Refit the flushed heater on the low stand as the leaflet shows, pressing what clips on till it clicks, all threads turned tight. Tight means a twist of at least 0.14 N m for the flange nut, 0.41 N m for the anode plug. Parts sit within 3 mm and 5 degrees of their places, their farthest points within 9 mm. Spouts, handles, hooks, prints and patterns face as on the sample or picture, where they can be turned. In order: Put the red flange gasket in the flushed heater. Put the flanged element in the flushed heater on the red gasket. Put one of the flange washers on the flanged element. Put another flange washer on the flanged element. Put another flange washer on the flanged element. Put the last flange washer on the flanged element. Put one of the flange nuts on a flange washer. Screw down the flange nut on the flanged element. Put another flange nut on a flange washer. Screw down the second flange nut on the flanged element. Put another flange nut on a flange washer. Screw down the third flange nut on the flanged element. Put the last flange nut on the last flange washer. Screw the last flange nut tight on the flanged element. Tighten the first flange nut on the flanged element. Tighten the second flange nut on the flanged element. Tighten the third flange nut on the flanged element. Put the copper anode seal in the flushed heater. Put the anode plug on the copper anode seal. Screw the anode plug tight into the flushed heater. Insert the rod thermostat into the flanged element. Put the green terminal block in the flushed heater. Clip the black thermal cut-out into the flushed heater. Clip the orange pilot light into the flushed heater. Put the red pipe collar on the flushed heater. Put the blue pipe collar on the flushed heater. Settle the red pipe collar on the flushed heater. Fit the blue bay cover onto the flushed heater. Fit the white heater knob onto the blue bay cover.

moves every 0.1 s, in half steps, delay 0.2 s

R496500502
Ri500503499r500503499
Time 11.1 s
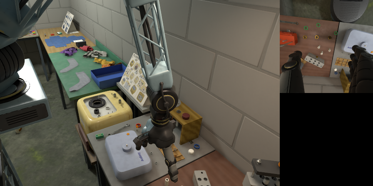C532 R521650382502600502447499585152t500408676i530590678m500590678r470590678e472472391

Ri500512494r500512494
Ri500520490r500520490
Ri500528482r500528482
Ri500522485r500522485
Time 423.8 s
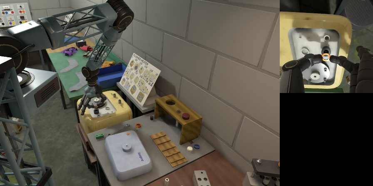C532 R427706543501600500412501452019t500477658i530601673m500519660r470609669e463543500

R496506500
R496508500
R496508500
hold
hold
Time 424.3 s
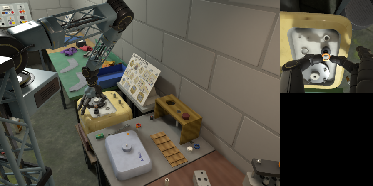C532 R427707543501600500412501452019t500477658i530601673m500519660r470609669e463543500

R497508499
R497514499
R497518499
R496520500
R496522500
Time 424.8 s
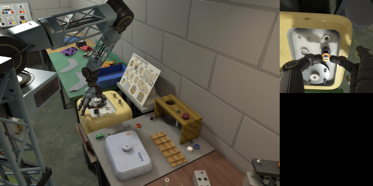C532 R427708543501600500412501452019t500477658i530601673m500519660r470609669e463544500

R496522500
R497520499
R497518499
R497516499
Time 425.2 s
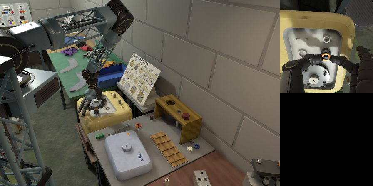C532 R427711543501600500412501452019t500477658i530601673m500519660r470609669e462547501

R496514500m500497499r500499501e554510445
Rt500501500m500499500e552502446
R498506501t500499500m500501500r500500499
hold
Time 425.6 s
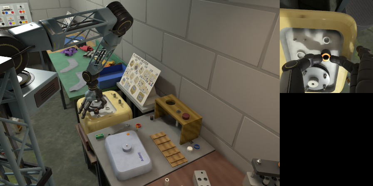C532 R427714543501600500412501452019t500477658i530601673m500519660r470609669e462549501

Rt500498500m500501500r500501499
Rt500498500m500502500r500503498
Rt500496500m500504500r500503498
Rt500496500m500504500
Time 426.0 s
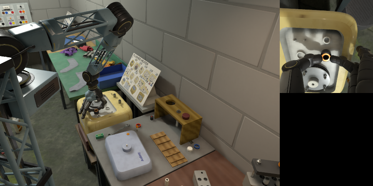C532 R427714543501600500412501452020t500477658i530601673m500520660r470605672e462550501

Rt500496500m500504500r500505496
Rm500503501
Rt500498501
Rt500500501m500500501
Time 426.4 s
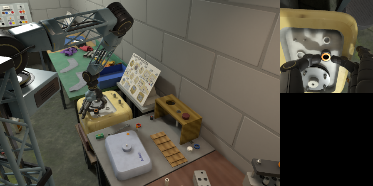C532 R427714543501600500412501452027t500473657i530601673m500523659r470604673e462550501

Rm500499500r500506496
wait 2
R496490500r500505496
R501474497r500505497
R522458486500502500500i500509495r500510493e567454419
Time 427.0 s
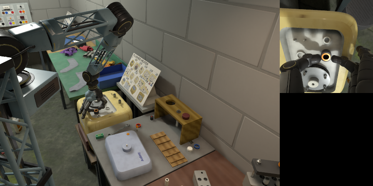C532 R427714543501600500412501452028t500473658i530601673m500524660r470606672e462549501

R545452470498506501500t500501500i500515490r500509494e583446397
R573450455498508501500i500516489r500513490e591442379
R589456446498508501500i500515489m500501500e593446366
R597464440497508499500r500509492e595458357
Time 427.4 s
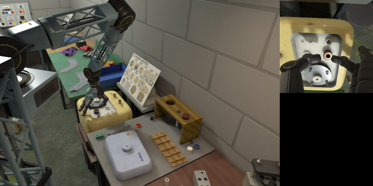C532 R432705540501600501411501454028t500473658i530608670m500524660r470613667e466541496

R599470439497510499500i500507495e589468355
R599472439498514501500e584476351
R602472441498516501500i500502498r500502498e580482346
R604472445497516499500e573492350
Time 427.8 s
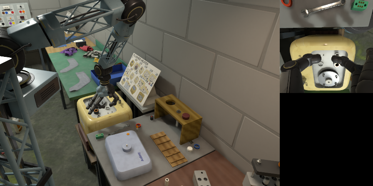C532 R453696528501600500409501458029t500473658i530623659m500525660r470622659e476529480

R604472449497516499500e567498351
R606472456497514499500e564512351
R609472458499514498500e560522353
R611474462499512498500e558534356
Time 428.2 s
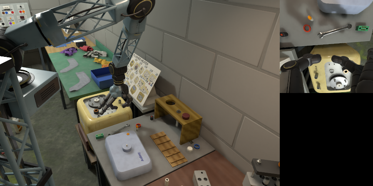C532 R475689516500600500407500464029t500473658i530624657m500525660r470624657e484521461

R613474465499510498500e553544364
R614472471499510498500e549554373
R618472474501508497500e545560382
R617472477501508497500e542570394
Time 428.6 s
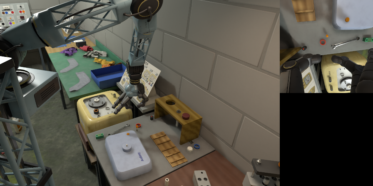C532 R500683507500600500405500470029t500473658i530625657m500525660r470624657e489517443

R618474478499508498500e542584406
R617476481499508498500e540592419
R617476481499508498500e537598434
R616478482499508498500e534604449
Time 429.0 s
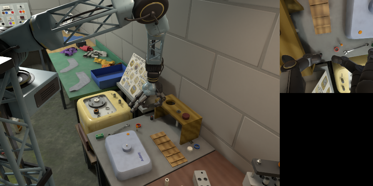C532 R525676501500600500403500476029t500473658i530625657m500525660r470624657e492518429

R609482486498506496500e534614466
R586494491499504498500e531616481
R561510494e528618493
R534520500499502498500
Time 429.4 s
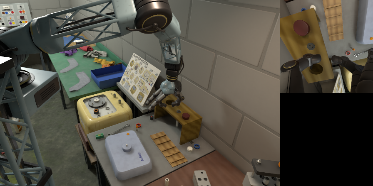C532 R550671496499600500402499481029t500473658i530625657m500525660r470624657e495524421

R509526504
R491520509
hold
hold
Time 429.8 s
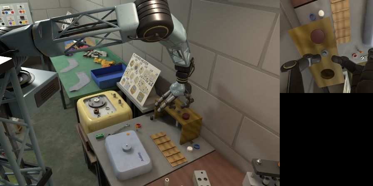C532 R561674494499600500401499484029t500473658i530625657m500525660r470624657e497530420

hold
hold
hold
hold
R476504511
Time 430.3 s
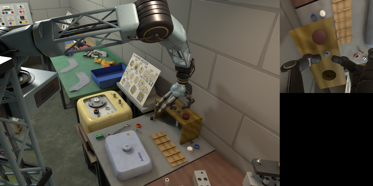C532 R561675494500600500401500484029t500473658i530625657m500525660r470624657e497531420

hold
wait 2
R475516509
R475524509
R475530509
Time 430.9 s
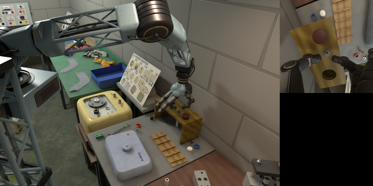C532 R561674494500600500401500484029t500473658i530625657m500525660r470624657e497531421

R475528509
R475524509
R478518510
hold
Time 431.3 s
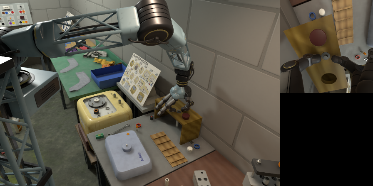C532 R561679494500600500401500484029t500473658i530625657m500525660r470624657e497533422

R475508509
Rt500501500m500498500
Rt500505500m500495500
hold
Rm500495500
Rt500503500m500495500
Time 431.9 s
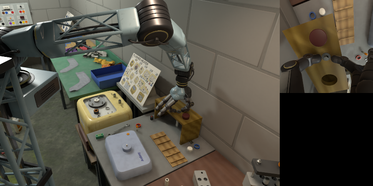C532 R561680494500600500401500484026t500474658i530625657m500523660r470624657e498534422

Rt500499499m500498499
Rt500501498i500496504m500495497r500497503
Rt500504497i500493506m500492495r500493506
Ri500493506m500491496r500493506
Rt500506498i500492506m500490496r500492506
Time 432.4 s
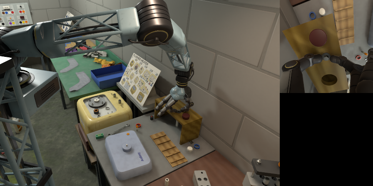C532 R561680494500600500401500484021t500476658i530624657m500520660r470624657e498534422

Ri500492506r500492506
Ri500492506r500492506
Ri500492505r500492505
Ri500492505r500492505
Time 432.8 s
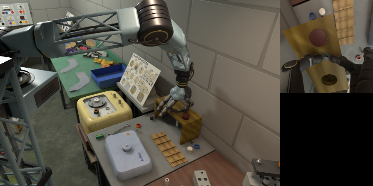C532 R561680494500600500401500484020t500476658i530615665m500520660r470615665e498534422

Ri500492505r500492505
Ri500492505r500492505
R475494509i500493504r500492504
R475476509
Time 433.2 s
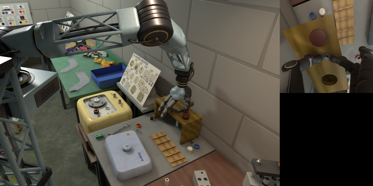C532 R561680494500600500401500484020t500476658i530606671m500520660r470605671e498534422

R475450509e510550485
R475426509i500498501r500497501e509538479
R475406509
R473398508499496503500
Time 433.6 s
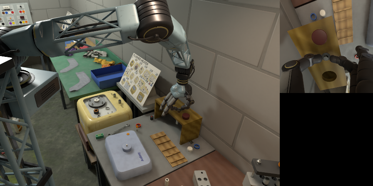C532 R562674494501600500401501484020t500476658i530599675m500519660r470597675e497530421

R453408514
R431430520499494503500
R408466523500492500500e509526488
R386498526498492501500e514536492
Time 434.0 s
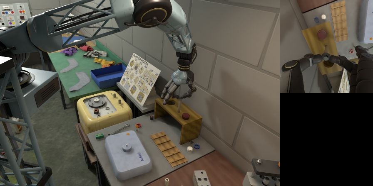C532 R560653494501600500401501484020t500476658i530598675m500519660r470595676e492516416

R377516529498492501500e519544501
R381520533498492501500
R388522532500492500500
R385522531500492500500e521546505
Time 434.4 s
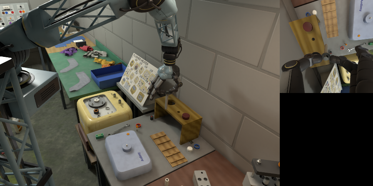C532 R539650498500600500402501479020t500476658i530598675m500519660r470595676e488506417

R387522530500492500500e523546504
R385524531498492501500e523548508
R385526536497492499500e524548510
R386526538497492499500
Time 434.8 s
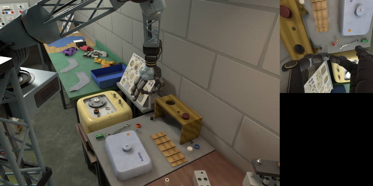C532 R516654503501600501403501474020t500476658i530598675m500519660r470595676e485500425

R388526541500492500500
R386528542498494501500e523550517
R386530547498496501500e526556518
R388532550497498499500e526558518
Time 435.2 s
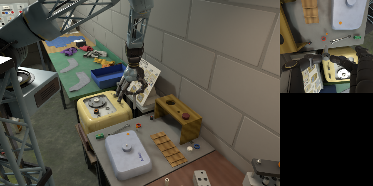C532 R493659510501600501406501467020t500476658i530598675m500519660r470595676e481499439

R389530552497498499500e524556519
R392528553500496500500
R393530554500496500500
R396530555500496500500
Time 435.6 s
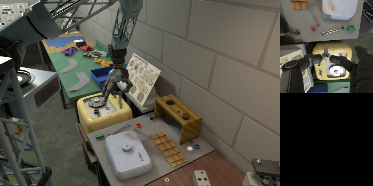C532 R471664519501600500407501462020t500476658i530598675m500519660r470595676e477502456

R398530559500494500500e519552517
R399532558500494500500e521554513
R402536554498494501500e519556514
R406538554500494500500e519552510
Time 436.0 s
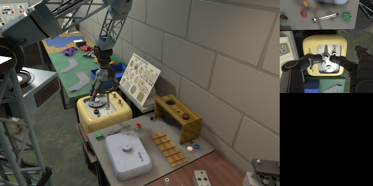C532 R450670530501600501410501457020t500476658i530598675m500519660r470595676e470506474

R419540544500494500500
R439542531500494500500
R467538518
R484532509
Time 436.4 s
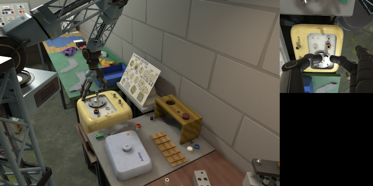C532 R431677541501600501412501453020t500476658i530598675m500519660r470595676e462516490

R493520504
hold
hold
hold
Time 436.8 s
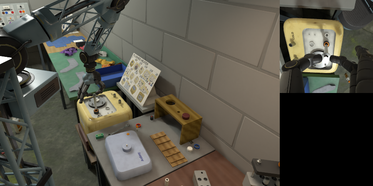C532 R427682543501600501412501452020t500476658i530598675m500519660r470595676e460521495

hold
hold
R496506500
hold
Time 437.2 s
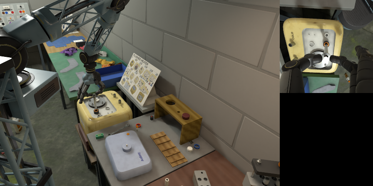C532 R427682543500600501412501452020t500476658i530598675m500519660r470595676e460521495

hold
R496506502
hold
hold
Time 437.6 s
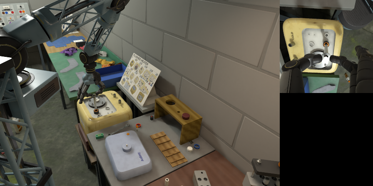C532 R427683543500600501412501452020t500476658i530598675m500519660r470595676e460521495

R496518500
R496534500
R495550503e561544453
R496558502e562550455
R496562500e560552456
